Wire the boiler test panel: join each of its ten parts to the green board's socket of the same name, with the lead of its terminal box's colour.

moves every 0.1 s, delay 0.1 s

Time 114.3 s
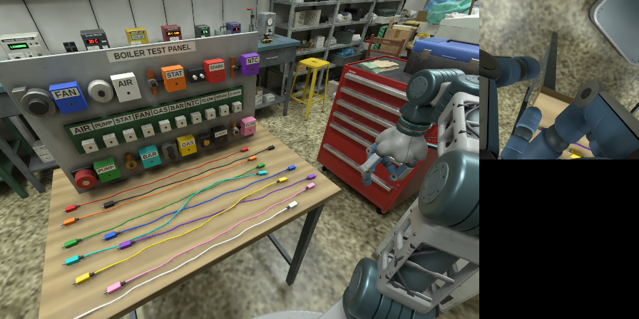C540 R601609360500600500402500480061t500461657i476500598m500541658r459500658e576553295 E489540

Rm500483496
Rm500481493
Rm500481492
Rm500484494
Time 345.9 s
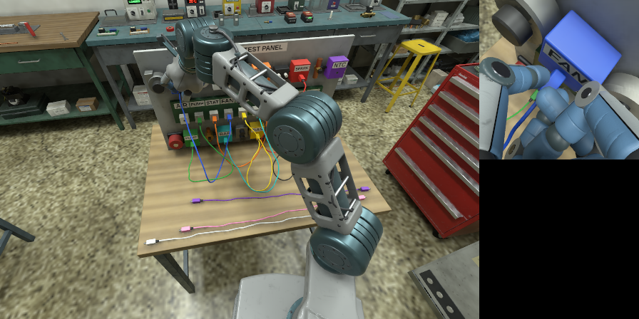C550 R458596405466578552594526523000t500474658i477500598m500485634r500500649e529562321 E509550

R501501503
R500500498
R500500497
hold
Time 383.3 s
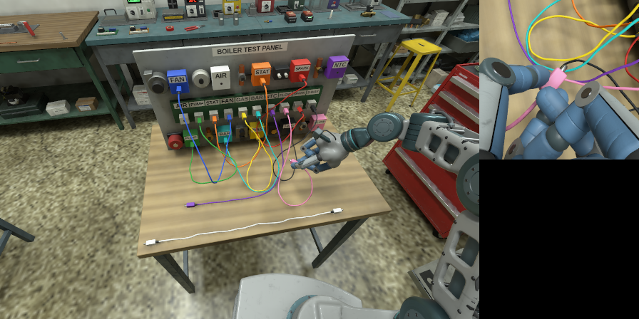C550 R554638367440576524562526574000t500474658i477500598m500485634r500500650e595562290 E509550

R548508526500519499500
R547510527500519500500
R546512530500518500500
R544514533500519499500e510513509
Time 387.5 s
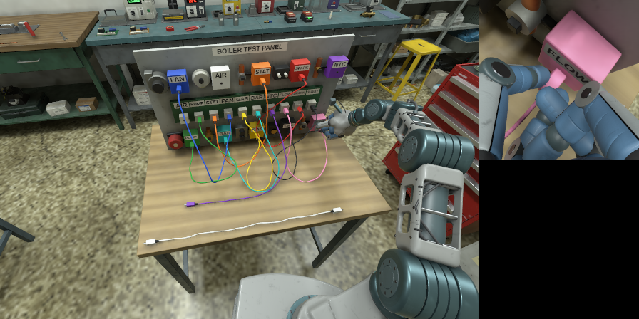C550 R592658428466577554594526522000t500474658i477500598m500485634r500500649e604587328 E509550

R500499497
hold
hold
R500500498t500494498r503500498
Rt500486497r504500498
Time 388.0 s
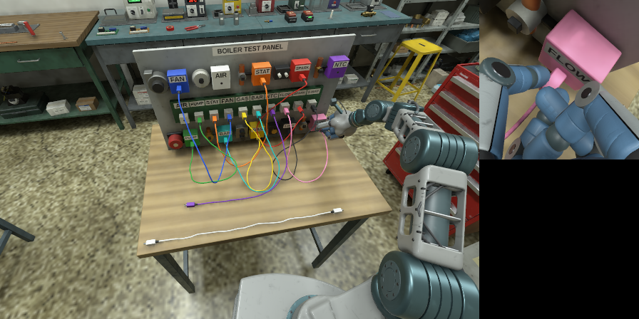C550 R592658427466577554594526522000t500474658i477500598m500485633r501500649e604586326 E509550

Rt500488495
R500499498t500484498r503500498
R499500500t500493502
R499500500t500499504
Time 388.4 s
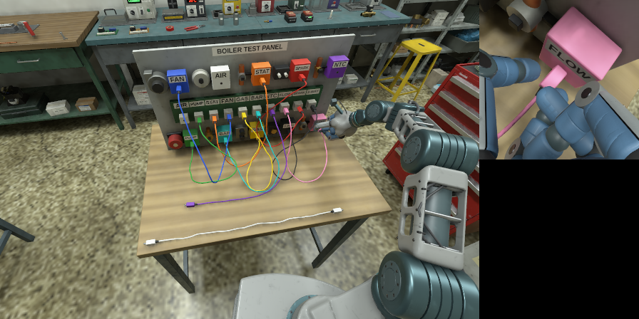C550 R592658427466577554594526522007t500460654i477500598m500485634r499500651e604586326 E509550

Rt500505503
hold
hold
hold
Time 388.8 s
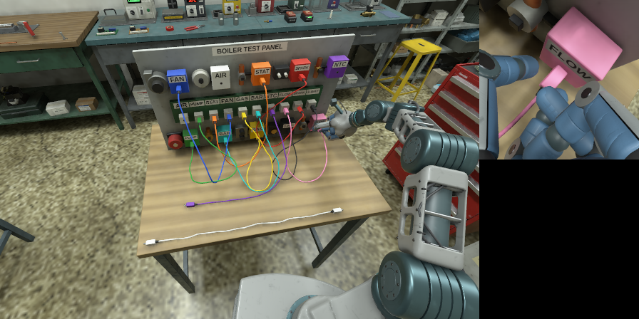C550 R592658427466577554594526522006t500460658i477500598m500485634r499500651e604586326 E509550

hold
R503489493
R508478485
R515472472
R519475461
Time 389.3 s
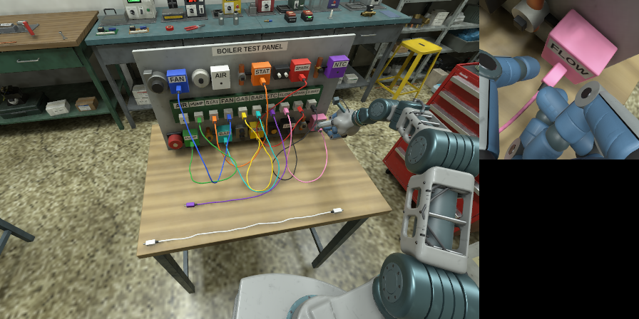C550 R594653424466577554594526522006t500461658i477500598m500486635r499500651e605582323 E509550

R513483452e507478457
R502491448e501479453
R488498448
R477501451499498500500
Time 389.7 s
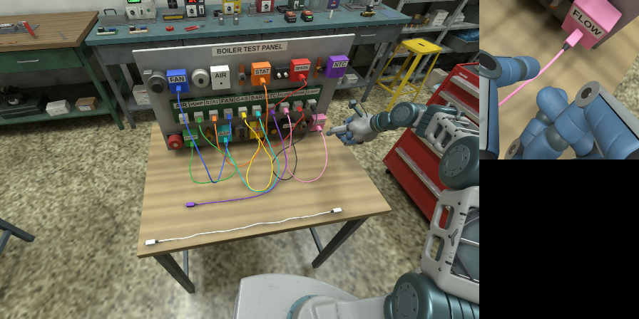C550 R598646405467577555594526521006t500461658i477500598m500486635r499500651e607573306 E509550

R468502455499495500500
R464502458499491500500
R461502462500486500500
R459502465500484500500
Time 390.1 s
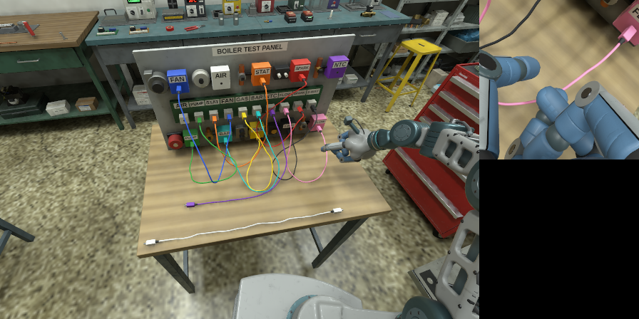C550 R586647386463577552593526527006t500461658i477500598m500486635r499500651e601564290 E509550

R457502467499483500500
R455502469499483500500
R454502470500483501500e490498493
R453502471500483501500e489498496
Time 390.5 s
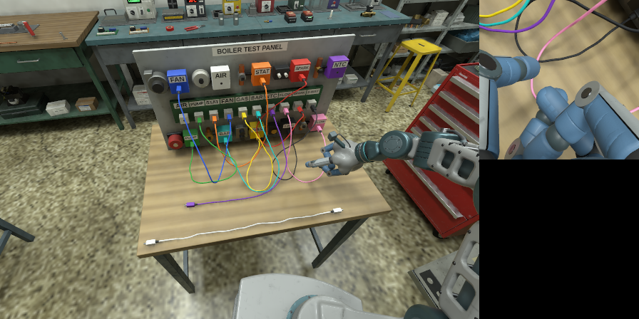C550 R568647371452577543584525548006t500461658i477500598m500486635r499500651e597561285 E509550

R453502472500483500500e487499497
R452502474500483500500
R452502475499483500500
R451501476500483501500
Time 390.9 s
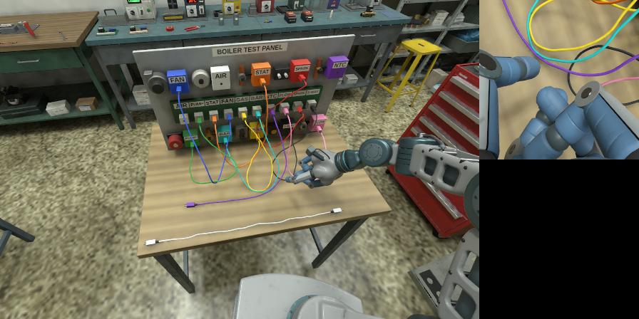C550 R550649360444577532572525565006t500461658i477500598m500486635r499500651e591560282 E509550

R450502477500484501500
R450503477500484500500
R449503478500484500500
R449503480500483501500
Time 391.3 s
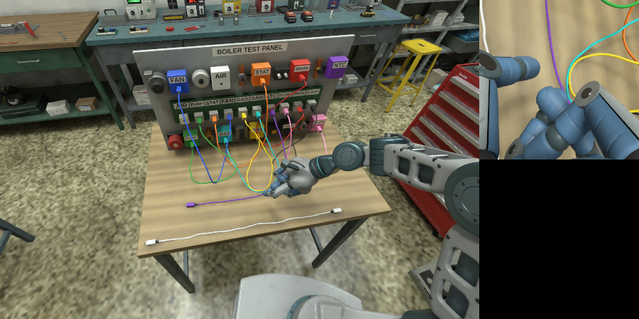C550 R527649348438577516551525582006t500461658i477500598m500486635r499500651e585559285 E509550

R449504481500483501500e480508517
R449504482500484500500
R448505482500484500500
R447506485500484501500
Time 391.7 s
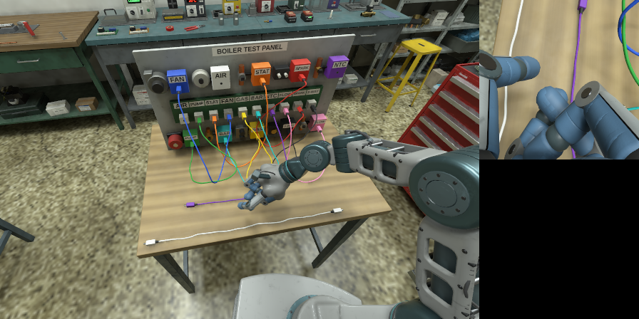C550 R505651340435576500530525592006t500461658i477500598m500486635r499500651e576561292 E509550

R446508489500484501500
R446510492500485501500
R447513499500485501500e464525534
R450516508500484501500
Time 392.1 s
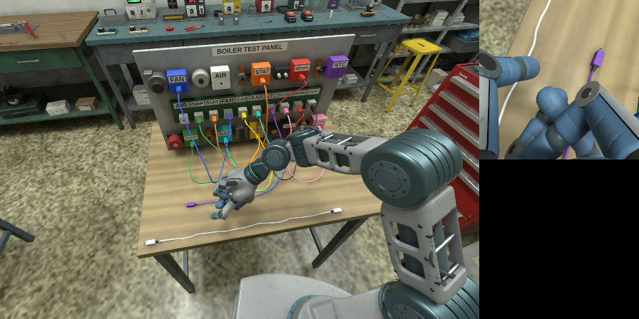C550 R482654334437576485508525596006t500461658i477500598m500486635r499500651e564566304 E509550

R457519522500484501500
R465521534500486501500
R477518536501491501500
R487512530501496500500
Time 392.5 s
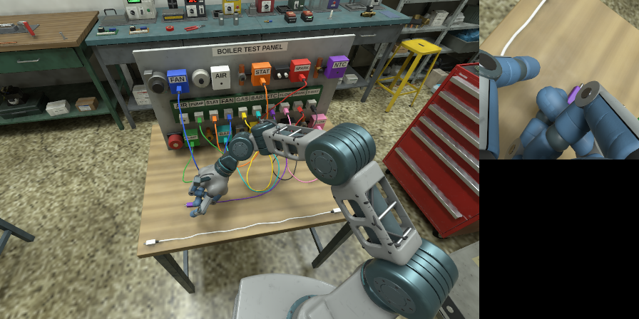C550 R464662342441576471486526596006t500461658i477500598m500486635r499500651e548580323 E509550

R494505517
R498501507
R500499501
R501499500500500501500
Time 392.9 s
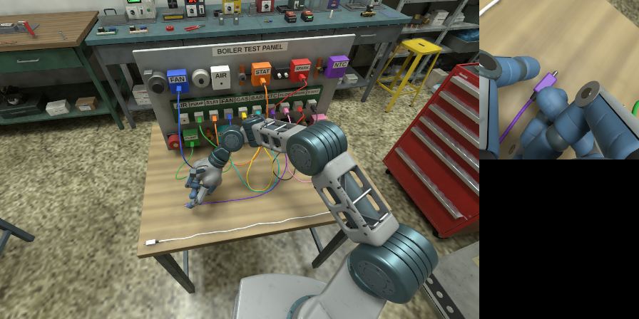C550 R460665350443576469482526595006t500461658i477500598m500486635r499500651e543586331 E509550

R500500500
hold
hold
R500505500
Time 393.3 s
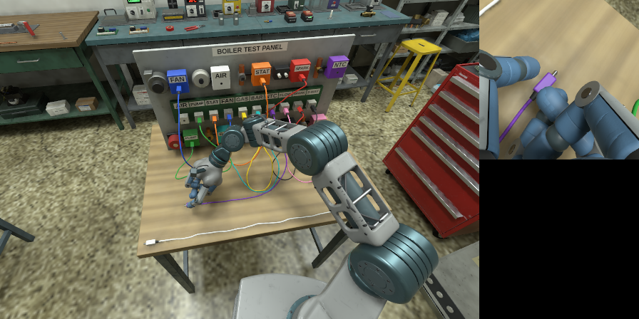C550 R460665350442575469482525595006t500461658i477500598m500486635r499500651e543586332 E509550

R500512500500499500500
R500517499
R500518500
R501514499
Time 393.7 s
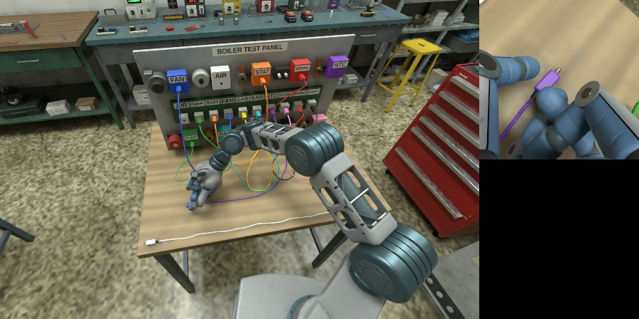C550 R460670350442575468481525595006t500461658i477500598m500486635r499500651e543588333 E509550

hold
R500501500r503500498
R500501500r503500498
hold
Rt500514500
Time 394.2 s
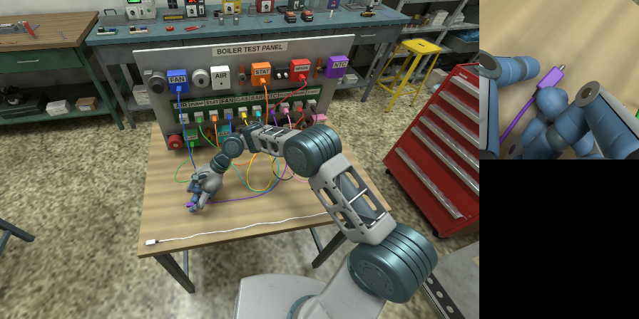C550 R460673350442575468481525595006t500461658i477500598m500486635r499500650e542590333 E509550

Rt500514503
Rt500523496
Rt500529487
Rt500532482
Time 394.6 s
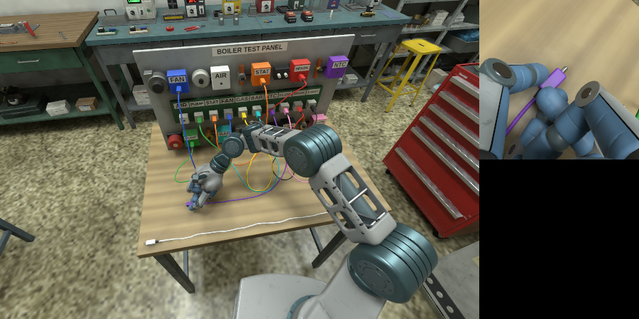C550 R460672350442575468481525595000t500473660i477500598m500486635r499500651e542590333 E509550

Rr506500496
Rr509500493
Rr511500491
Rr513500489
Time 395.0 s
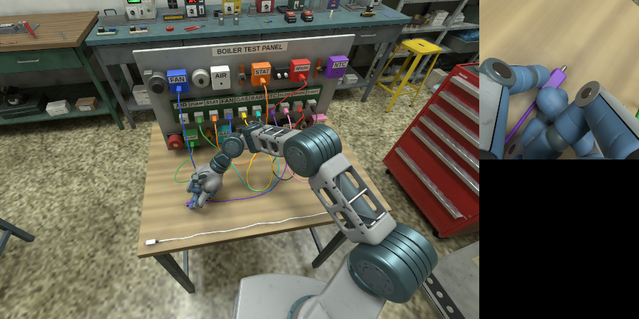C550 R460672350442575468481525595000t500474659i477500598m500486634r499500650e542590333 E509550

Rr515500488
Rr516500487
hold
hold
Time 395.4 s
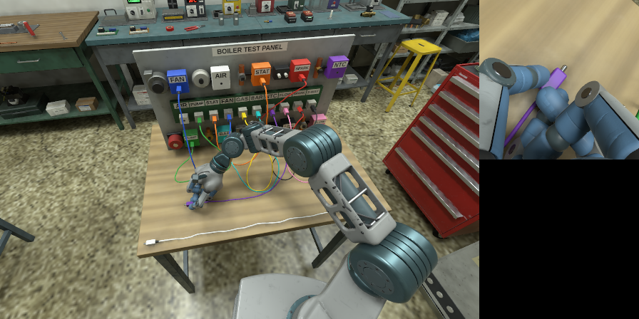C550 R460672350442575468481526595000t500474659i477500598m500485634r500500650e542590333 E509550

R505492495
R512482490e514486485
R523470488502503500500e525476474
R533464488502507500500
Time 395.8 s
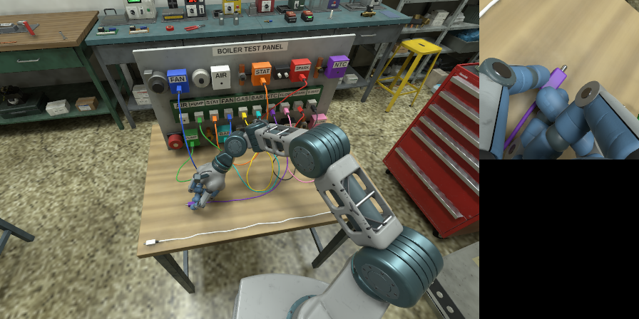C550 R464668347442575469482525595000t500474659i477500598m500485634r500500650e545587330 E509550

R540462491502511500500
R544465495503514500500
R546467499503515499500
R546468502503515499500
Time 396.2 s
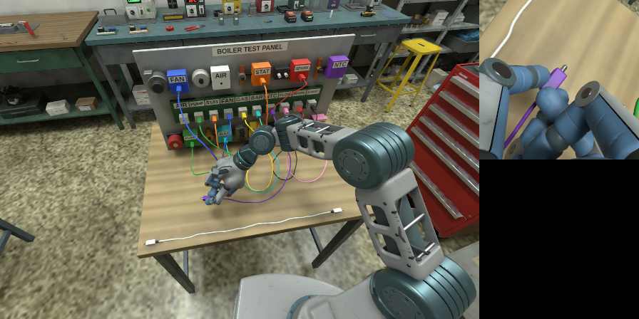C550 R481653344438576483499521598000t500474659i477500598m500485634r500500650e560572314 E509550

R546470506503516499500
R546472508503516499500
R547473509503515499500e526485462
R547473511503515498500
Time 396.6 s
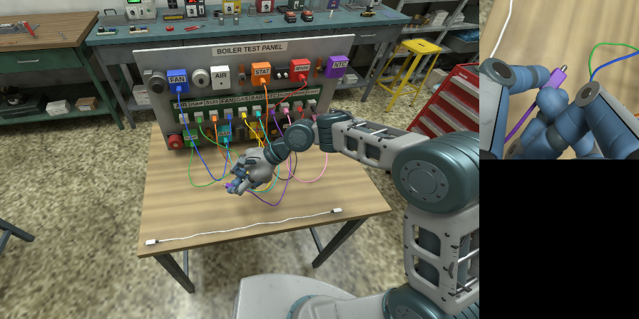C550 R500640347436577501521516596000t500474659i477500598m500485634r500500650e574561297 E509550

R547474514503515498500
R546475516503515498500
R545476517503516498500
R546476518503516498500
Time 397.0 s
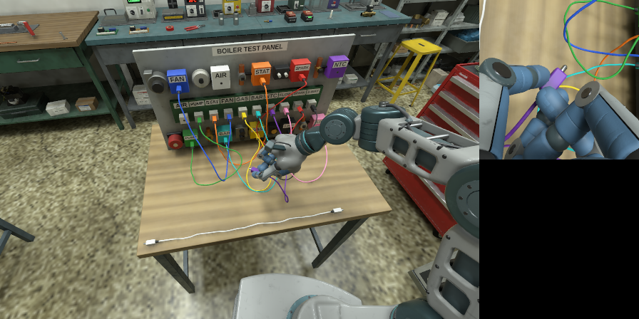C550 R520629354441578519543511590000t500474659i477500598m500485634r500500650e582556283 E509550

R545477519502516497500
R545478522502516497500
R544478523503516497500
R544479524503516497500
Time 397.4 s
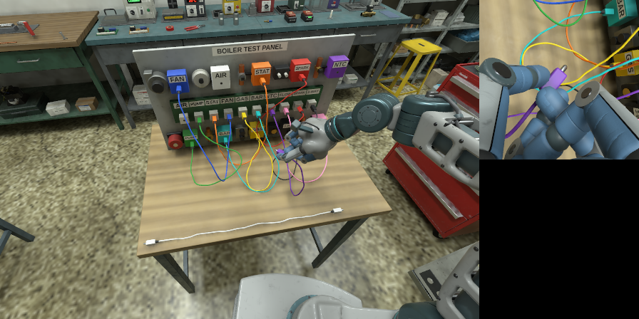C550 R540619363450579535563506578000t500474659i477500598m500485634r500500650e587553275 E509550

R543479526502516497500
R542480527502516497500
R541480529502516497500
R541481530502517496500
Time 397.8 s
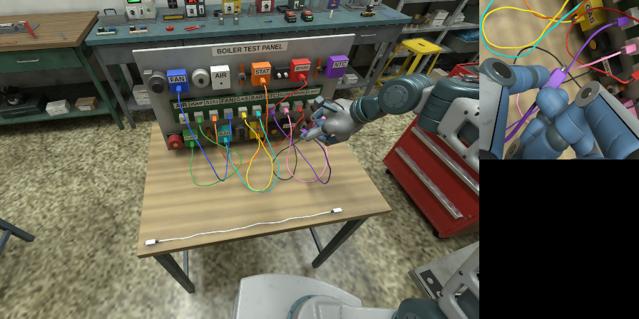C550 R558611374463580547579501561000t500474659i477500598m500485634r500500650e589552273 E509550

R540482532502517496500
R538482533502516496500e502506517
R536482536502516496500
R535483538502516496500
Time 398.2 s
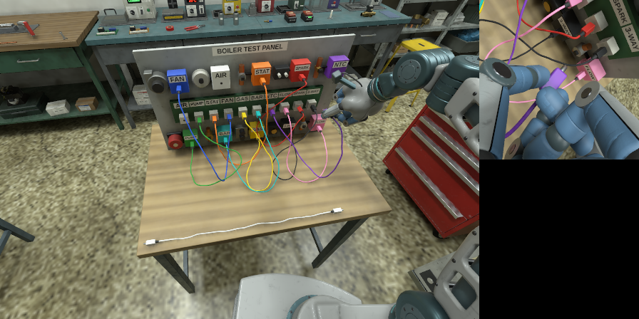C550 R576603388479580556591495541000t500474659i477500598m500485634r500500650e591553279 E509550

R532485542501514497500
R529486544501511497500
R524488548501507498500
R518491549
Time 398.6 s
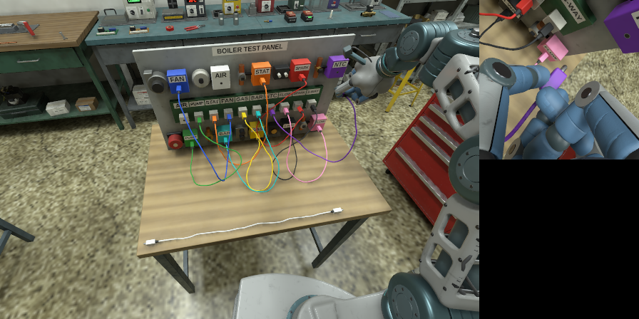C550 R588597403492580559597492525000t500474659i477500598m500485634r500500650e591557293 E509550

R509495543
R502497532
R499498517
hold
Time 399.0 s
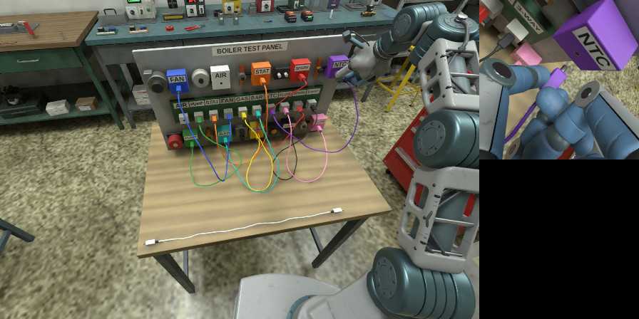C550 R592594421494580560597491522000t500474659i477500598m500485634r500500650e592563313 E509550

hold
hold
hold
hold
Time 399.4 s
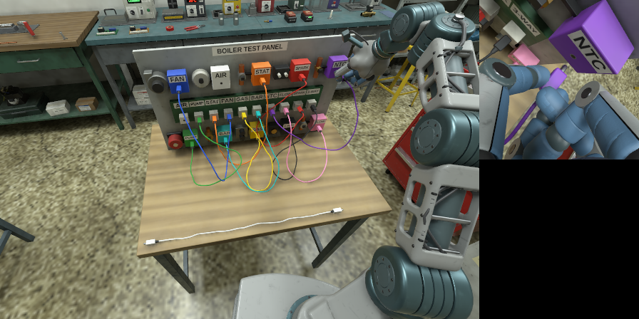C550 R593594422494580560597491522000t500474659i477500598m500485634r500500650e592564315 E509550

hold
hold
hold
hold
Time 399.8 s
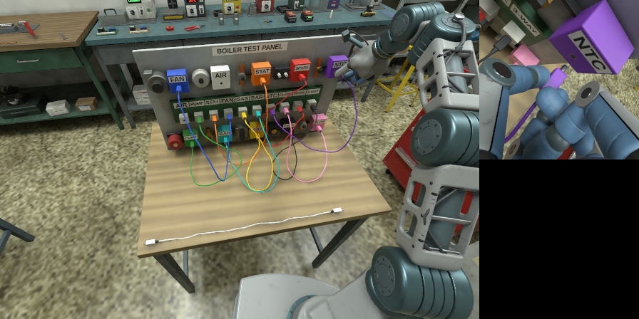C550 R593594422494580560597491522000t500474659i477500598m500485634r500500650e591564315 E509550

hold
hold
R499499505
R498499509
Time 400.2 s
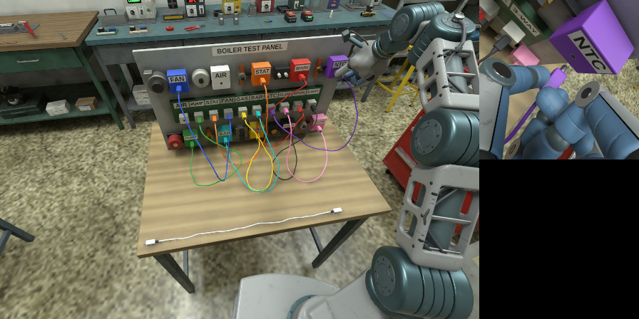C550 R593594422494580560597491522000t500474659i477500598m500485634r500500650e591564315 E509550

R497501510
R498500508
R499500506
R499500507
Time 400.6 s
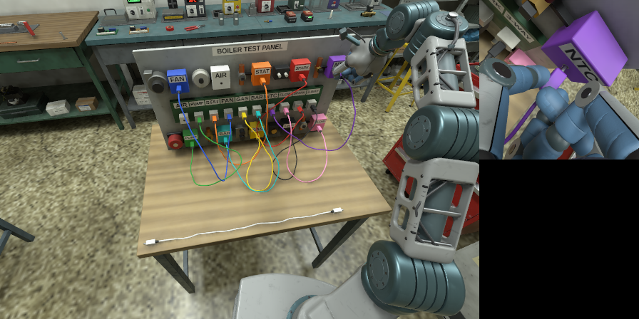C550 R592594425494580560597491522000t500474659i477500598m500485634r500500650e591565319 E509550

hold
hold
hold
hold
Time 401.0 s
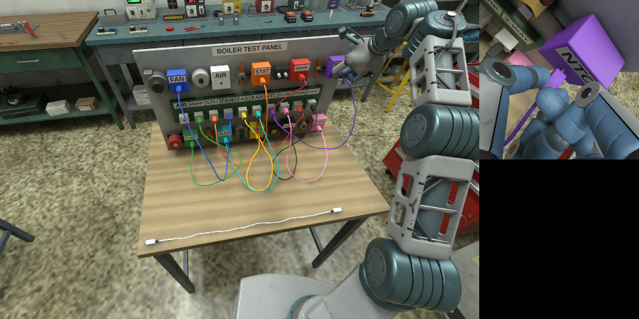C550 R592594427494580560597491522000t500474659i477500598m500485633r501500649e590566321 E509550

hold
hold
hold
hold
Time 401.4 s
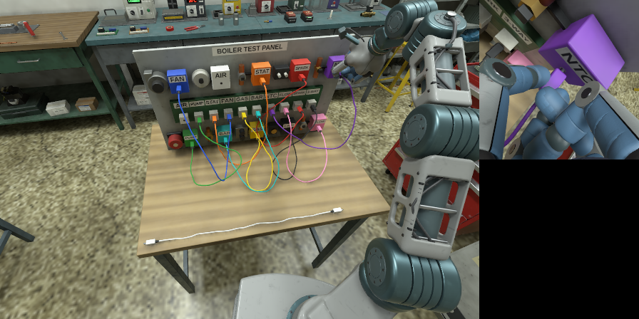C550 R592594427494580560597491522000t500474659i477500598m500485633r501500649e590566321 E509550

hold
hold
hold
hold
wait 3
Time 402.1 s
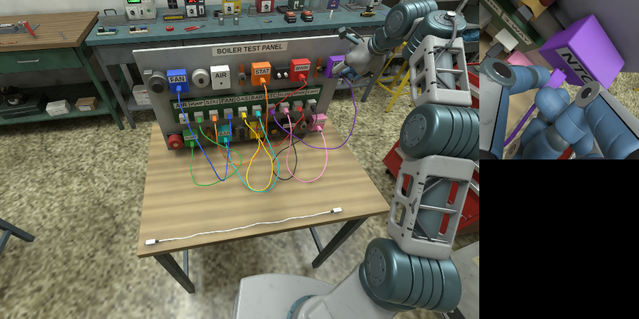C550 R592594427494580560597491522000t500474659i477500598m500484632r501500648e590566321 E509550

hold
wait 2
R499501505
R499501507
R498502508
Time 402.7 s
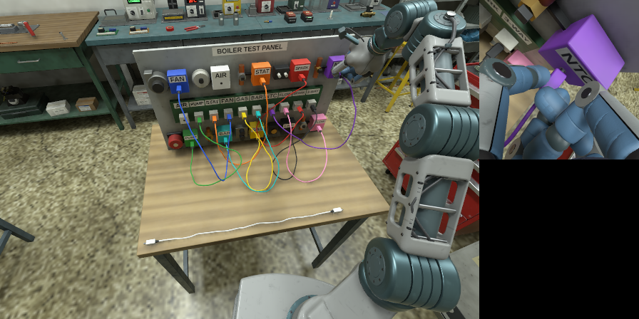C550 R592594427494580560597491522000t500474659i477500598m500484632r502500648e590566322 E509550

R498502509r501500500
hold
R498502509
Rr503500500
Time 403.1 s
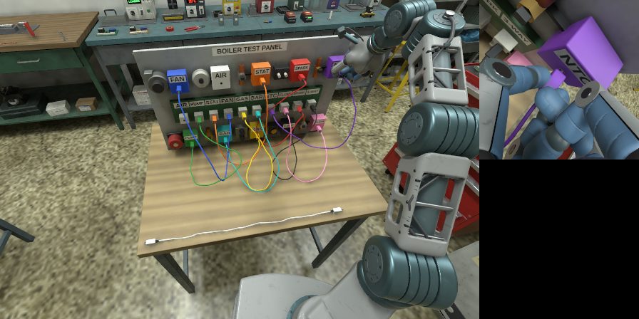C550 R591594428494580560597491523000t500474658i477500598m500484633r501500649e590567323 E509550

R498503509r504500499
Rr506500499
R498503508r507500497
hold
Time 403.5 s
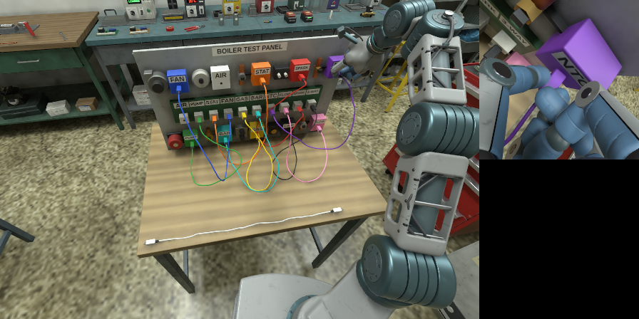C550 R591594428494580560597491523000t500474659i477500598m500484633r501500650e590567324 E509550

hold
hold
hold
R499501502e501502498
R500500498e502500493
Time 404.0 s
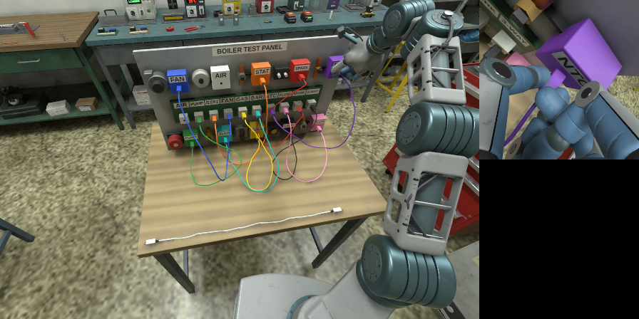C550 R591594428494580560597491523000t500474659i477500598m500484633r501500650e590567324 E509550

R500500497e502501494
Re500499496
hold
R500499498
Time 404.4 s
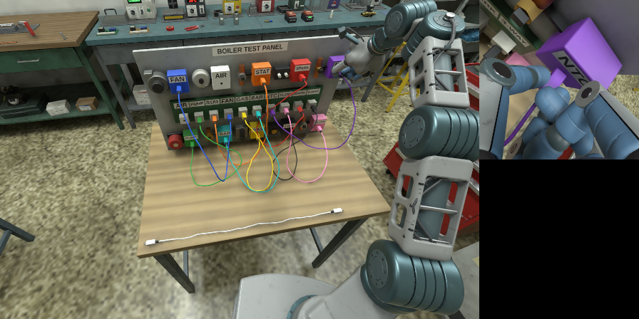C550 R592594427494579561597491522000t500474659i477500598m500484633r502500650e591567321 E509550

hold
hold
hold
Rt500493498r501500497
Rt500486497r500500497
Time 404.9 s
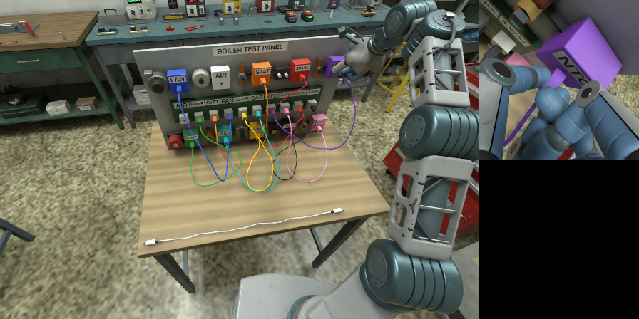C550 R592594427494579560597491522000t500474659i477500598m500484633r502500650e591567321 E509550

Rt500488495
Rt500483498
R499501500t500493501r504500498
Rt500500503
